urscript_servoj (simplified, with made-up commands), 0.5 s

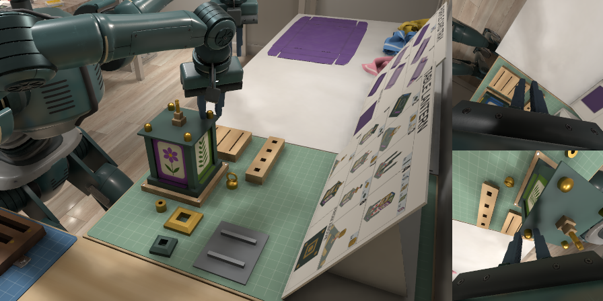R joints 122 10 -111 80 -38 75 110, 425 49 162, -21 26 -94, -78 -63 0, 23. L joints 135 61 -110 110 117 -101 -16, 381 283 201, 0 0 -100, 91 42 0, 11. Torso joints 256. Base. Camera 761 -589 563, -35 74 -57, 91 41 -3
right: servoj([2.1311, 0.1664, -1.9399, 1.4018, -0.6581, 1.3106, 1.9140])
right: rq_move(202)
left: servoj([2.3568, 1.0580, -1.9250, 1.9275, 2.0387, -1.7659, -0.2867])
left: rq_move(229)
set_torso([0.256])
set_base([0.000, 0.000, 0.0000])

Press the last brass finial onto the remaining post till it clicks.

right: servoj([2.1775, 0.1525, -1.9336, 1.3532, -0.6116, 1.3733, 1.8933])
left: servoj([2.3576, 1.0573, -1.9246, 1.9265, 2.0394, -1.7668, -0.2871])
set_base([0.000, 0.000, -0.0001])
